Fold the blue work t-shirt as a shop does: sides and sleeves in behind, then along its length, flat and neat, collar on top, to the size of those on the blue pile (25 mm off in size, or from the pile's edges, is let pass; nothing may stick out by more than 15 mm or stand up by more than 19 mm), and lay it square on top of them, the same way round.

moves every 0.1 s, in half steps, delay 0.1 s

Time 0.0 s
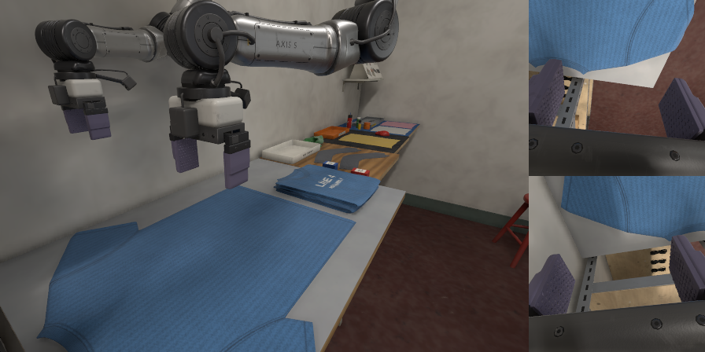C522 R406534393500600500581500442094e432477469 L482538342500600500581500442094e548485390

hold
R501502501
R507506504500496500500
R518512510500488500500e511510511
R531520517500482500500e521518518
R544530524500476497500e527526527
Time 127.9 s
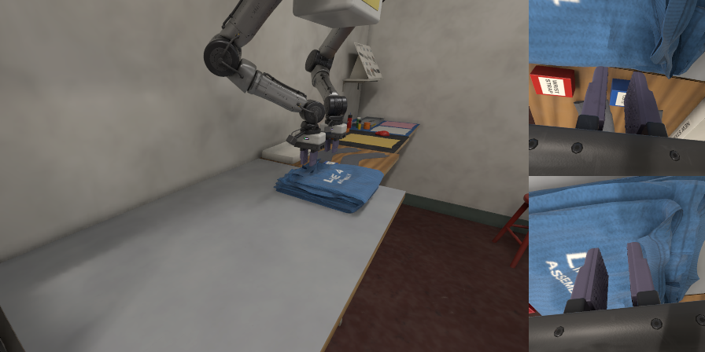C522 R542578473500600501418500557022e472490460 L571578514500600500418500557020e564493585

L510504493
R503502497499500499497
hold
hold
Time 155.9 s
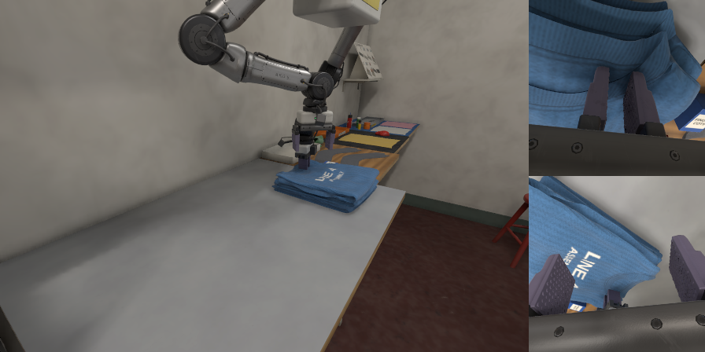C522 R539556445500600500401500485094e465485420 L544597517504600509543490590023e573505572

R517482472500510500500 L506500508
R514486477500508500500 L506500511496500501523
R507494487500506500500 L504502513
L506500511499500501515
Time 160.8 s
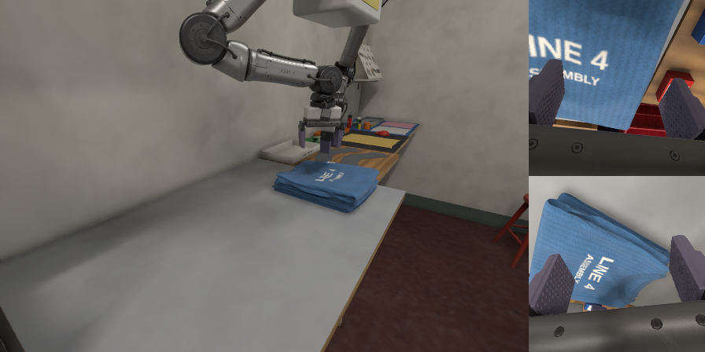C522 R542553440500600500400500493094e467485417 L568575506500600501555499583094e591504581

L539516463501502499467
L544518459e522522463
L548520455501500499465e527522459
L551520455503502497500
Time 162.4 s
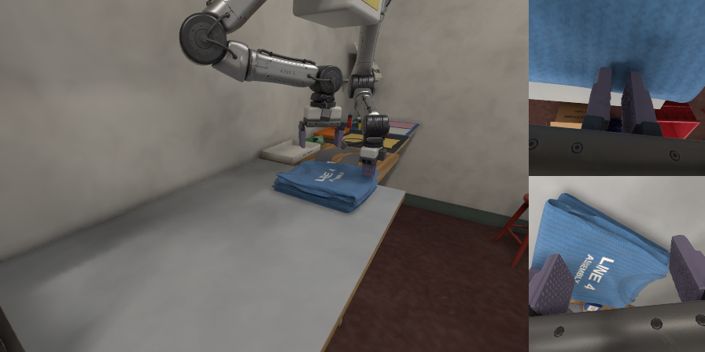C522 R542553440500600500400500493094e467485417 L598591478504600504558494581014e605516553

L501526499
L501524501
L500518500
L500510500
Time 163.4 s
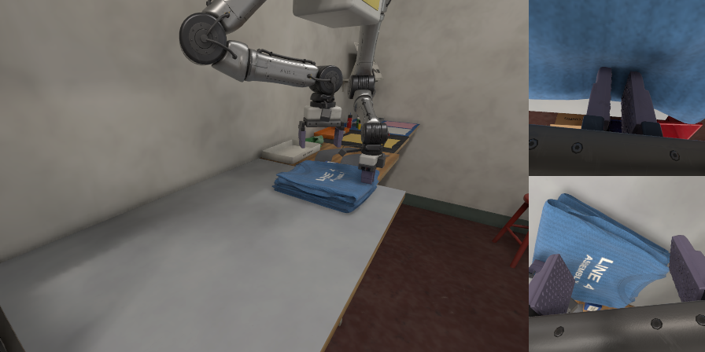C522 R542553440500600500400500493094e467485417 L598597478503600503558495581014e604517550

L509502514499500501535
L509502511
L507502510499500501528
L507502510
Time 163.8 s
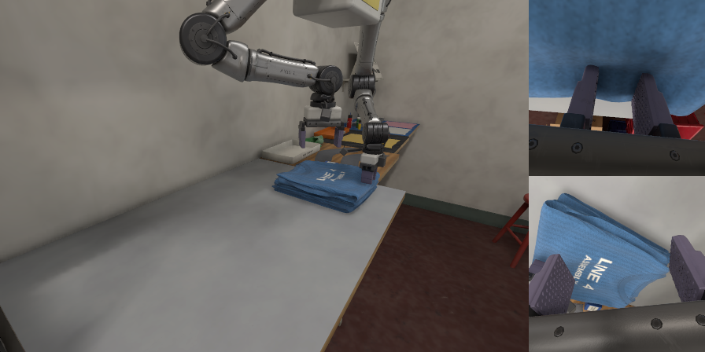C522 R542553440500600500400500493094e467485417 L599597480502600502558497581040e606516553

L507502513499500501520
L507502513
L507502513500500500512
L506502511
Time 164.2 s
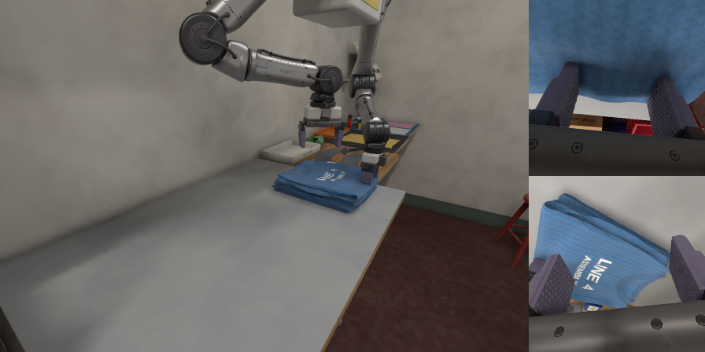C522 R542553440500600500400500493094e467485417 L601597482501600501558498581069e607516555

L507502513500500500512
L507500513
L509500511500502500507
L509502511
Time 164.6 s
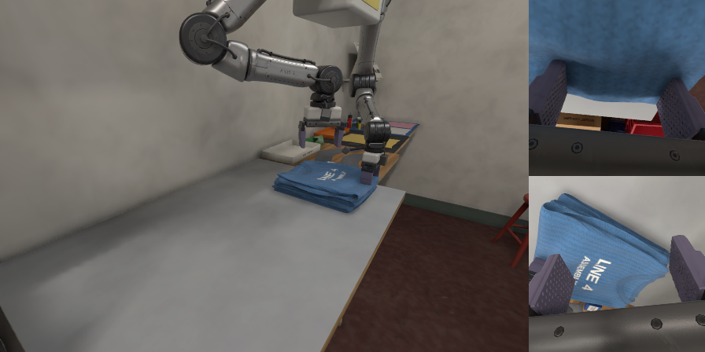C522 R542553440500600500400500493094e467485417 L602597484501600501558498582089e608515557

L507502510499500501500
hold
L501500504
L500492503
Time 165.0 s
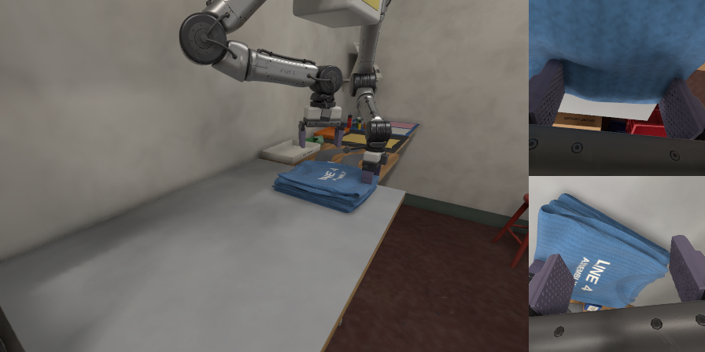C522 R542553440500600500400500493094e467485417 L603597486501600501558499581094e609515559

L500484503
L500470500
L497456500
L483444509e502492524
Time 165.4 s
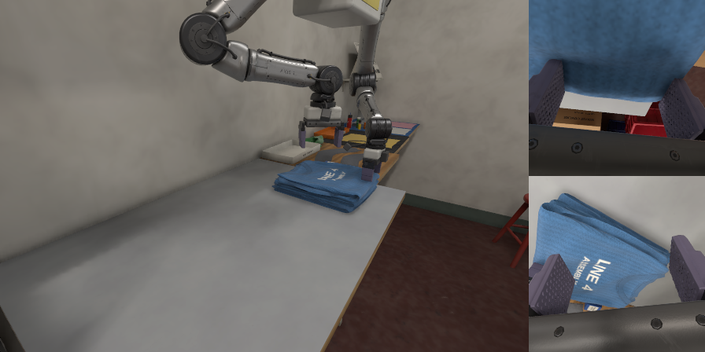C522 R542553440500600500400500493094e467485417 L604594486501600501558499581094e609514560

L468442519
L456458524
L452478526500498500500
L444486531
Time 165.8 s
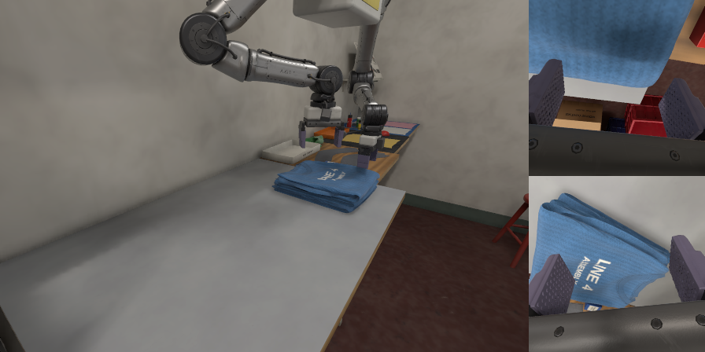C522 R542553440500600500400500493094e467485417 L598582490501600501558499581094e607512567

L435484537500498500500
L428482541
L427480540499498501500e466482534
L428480538e468482533
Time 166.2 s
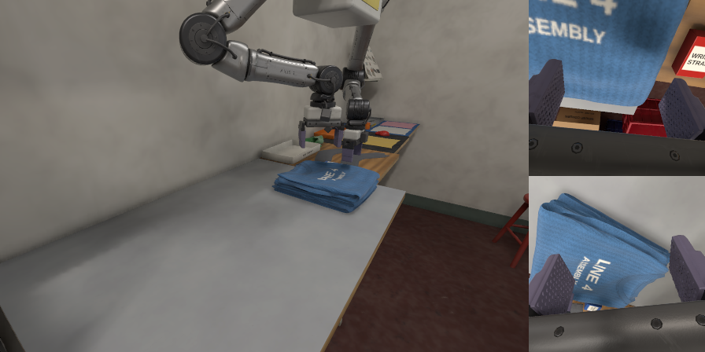C522 R542553440500600500400500493094e467485417 L584579497501600501557499582094e599509574

L432482537500498500500e466482528
L441486534500498500500
L452488526
L475494514
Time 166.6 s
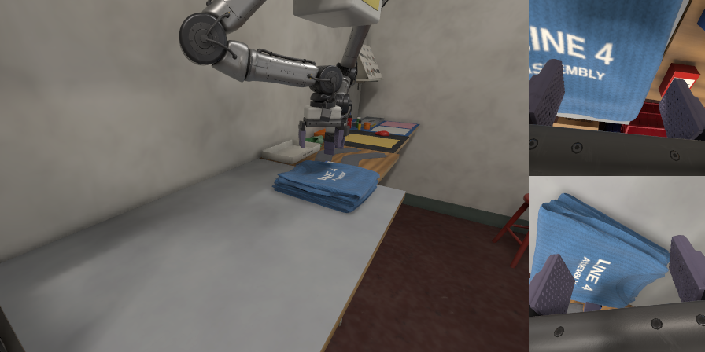C522 R542553440500600500400500493094e467485417 L569575505500600500556500583094e592505580

hold
L500500500
hold
L499498501
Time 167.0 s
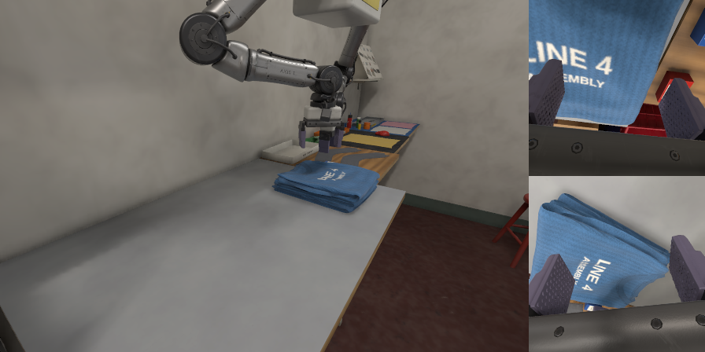C522 R542553440500600500400500493094e467485417 L566574507500600500556500583094e590504582

L494486509
L489472517
L485460524
L482452527
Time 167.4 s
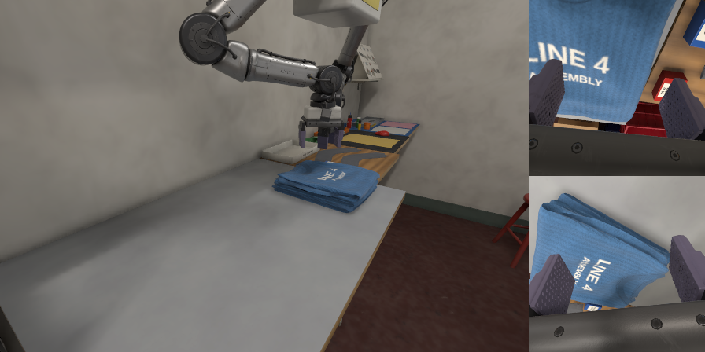C522 R542553440500600500400500493094e467485417 L564570510500600500556500583094e590502584

L480446531500498500500
L479444533e496474533
L477442534
L479444533
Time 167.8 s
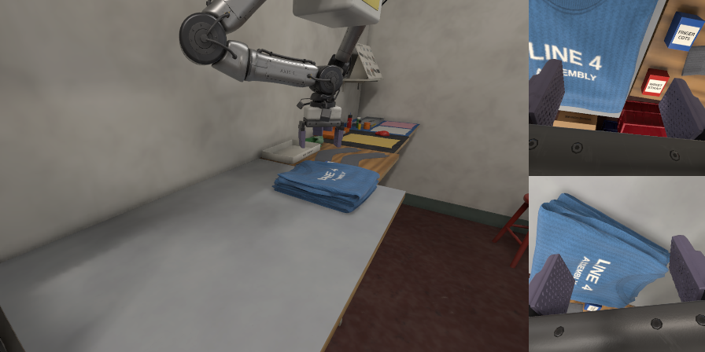C522 R542553440500600500400500493094e467485417 L560558516500600500555500583094e588497591

L477446531
L480450528
L483458523
L487466518
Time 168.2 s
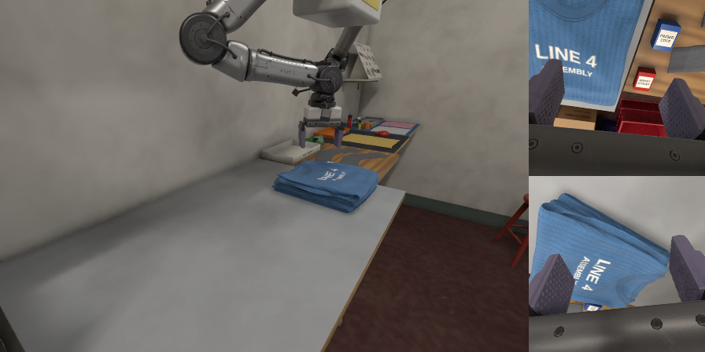C522 R542553440500600500400500493094e467485417 L556546523500600500555500583094e586490598

L492480511
hold
hold
hold
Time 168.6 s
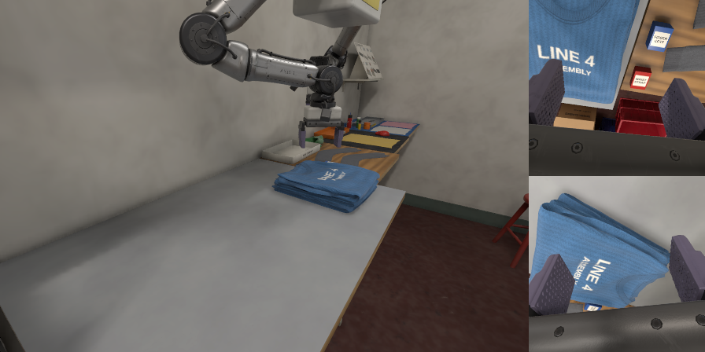C522 R542553440500600500400500493094e467485417 L554543525500600500555500583094e585488600

hold
hold
hold
hold
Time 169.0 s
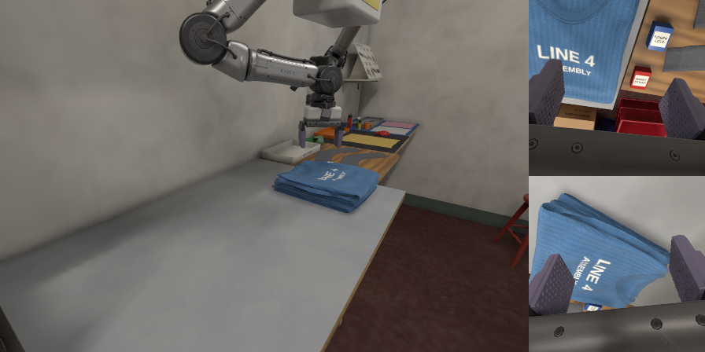C522 R542553440500600500400500493094e467485417 L554543525500600500555500583094e585488600

hold
hold
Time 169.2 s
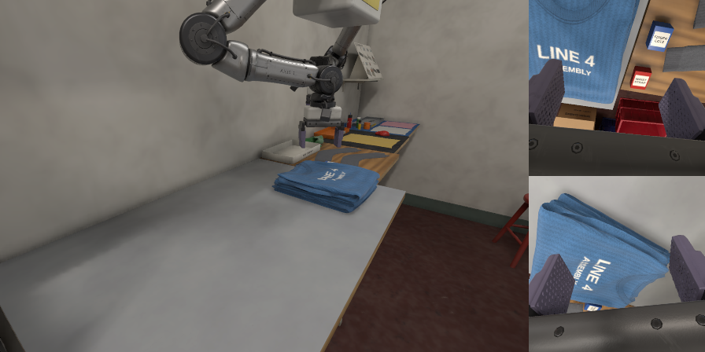C522 R542553440500600500400500493094e467485417 L554543525500600500555500583094e585488600

hold
hold
hold
hold
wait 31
done
